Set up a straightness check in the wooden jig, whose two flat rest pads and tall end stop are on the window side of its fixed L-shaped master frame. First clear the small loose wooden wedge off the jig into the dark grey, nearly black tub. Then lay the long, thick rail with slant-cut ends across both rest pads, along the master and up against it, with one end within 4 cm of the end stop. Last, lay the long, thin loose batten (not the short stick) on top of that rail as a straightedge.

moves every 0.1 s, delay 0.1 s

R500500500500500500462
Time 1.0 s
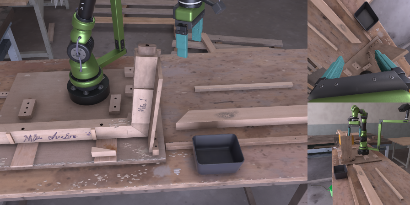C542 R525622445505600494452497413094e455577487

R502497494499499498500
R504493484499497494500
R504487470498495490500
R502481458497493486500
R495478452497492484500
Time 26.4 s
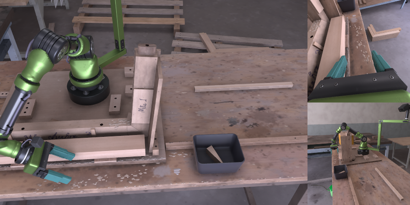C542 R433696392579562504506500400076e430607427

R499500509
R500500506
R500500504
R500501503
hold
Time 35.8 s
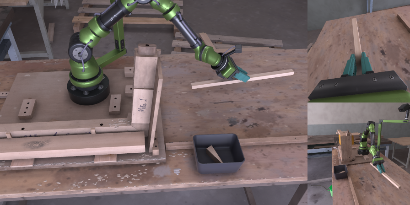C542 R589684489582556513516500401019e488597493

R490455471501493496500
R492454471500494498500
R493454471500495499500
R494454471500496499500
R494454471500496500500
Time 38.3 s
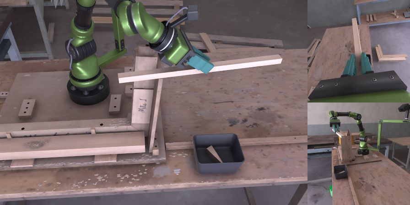C542 R529611405576564514518500402019e453580467

R450514482500505500500
R450516485500505500500
R450518487500505500500
R450519489500505500500
R451521492500505500500
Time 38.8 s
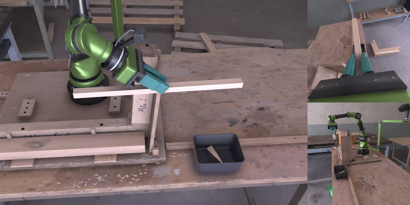C542 R502619396577563506508500400019e444577469

R451523494500504500500
R452525496500504501500
R452526498501504501500
R454527501501503500500
R454529503500503500500
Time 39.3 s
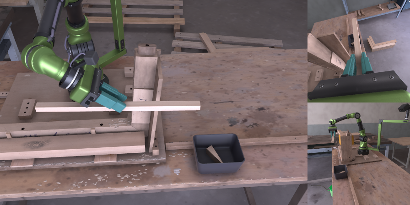C542 R476632394577563500500500400019e438576469

R456531506
R457533508500501500500
R459534511
R461535513
R464537515
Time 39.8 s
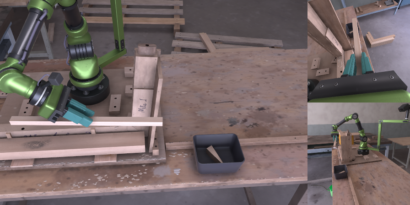C542 R453650398578563498498500400019e434578464

R465538517500499501500e494509479
R467539519500497501500
R470540520500497500500
R474538520500497500500
R478535519500497501500
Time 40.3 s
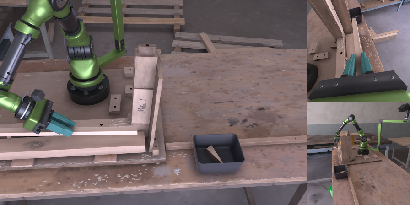C542 R434673409578562501501500400019e428585450

R483530516500497501500
R487525514500497500500
R493521508
R498519503
R500516501
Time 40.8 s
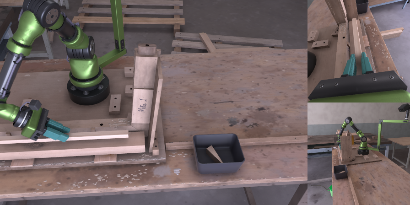C542 R428686414578563504505500400019e424591442

R499512501
R500508500
R500505500
R500502500
hold
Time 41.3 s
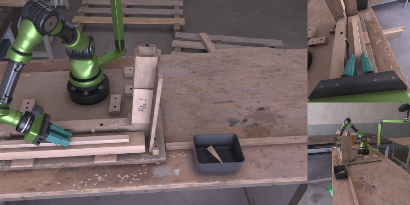C542 R428690415578563504505500400019e423593440

hold
R500501500500500500517
hold
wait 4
R499495499
R498487499
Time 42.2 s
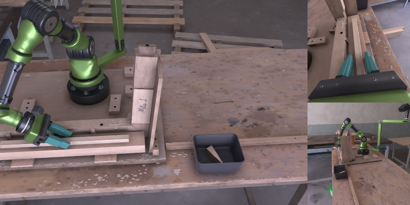C542 R428690415578563504505500400036e423593440

R496476498500500500540
R494464496500500500540
R492457495500499500540
R490456494500499500530
R490461493
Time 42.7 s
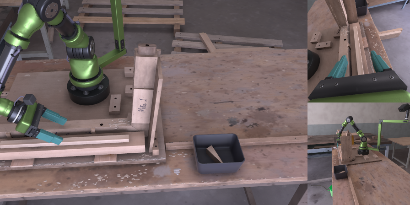C542 R425676413578563504506500400076e424586448

R492469494e504494508
R495480496e506498502
R498491498
hold
hold
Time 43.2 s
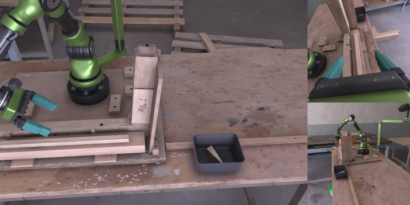C542 R422662410577563504506500400094e425583453

hold
hold
hold
hold
hold
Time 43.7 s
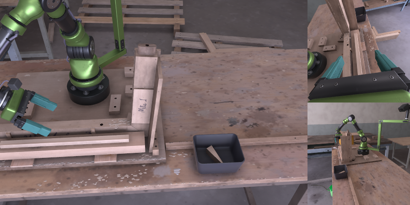C542 R422662410578563505506500400094e425583453

hold
hold
hold
hold
hold
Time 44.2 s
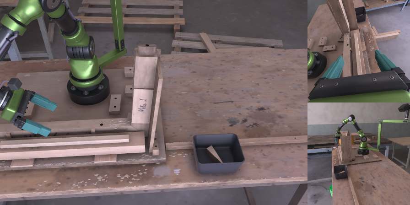C542 R422662410578563505506500400094e425583453

done
